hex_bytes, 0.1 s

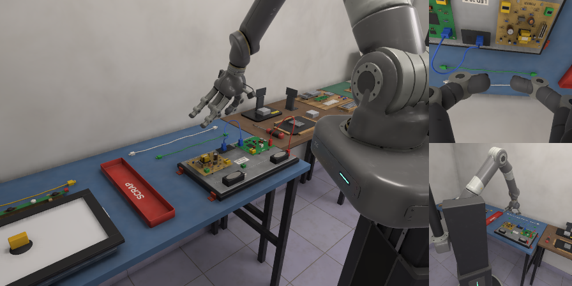R 41 422 1037, -21 96 19, -73 -3 -68, 25, tips 0 -26 158, 30 121 160, 0 23 160, -30 124 157. Base. Camera 1447, 1 46 89, 100 -3 0

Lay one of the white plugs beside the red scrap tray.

7DE96E7FC7FD8557EDD37800800800800800800800800800800800800800800800
